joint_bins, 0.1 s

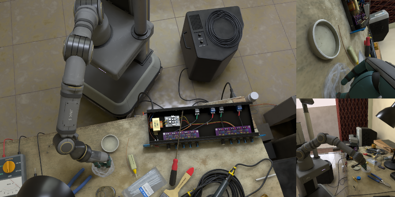R joints -38 55 -17 69 -113 -59 38, 504 365 703, 34 24 -91, -59 81 0, 11, tips 13 22 105, 13 55 105, 6 36 62. Torso joints 368. Camera 464 552 1806, -25 -17 -95, -56 83 0

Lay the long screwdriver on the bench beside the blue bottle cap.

129 132 129 120 126 121 126 32 128 128 128 128 128 128 128 128 128 128
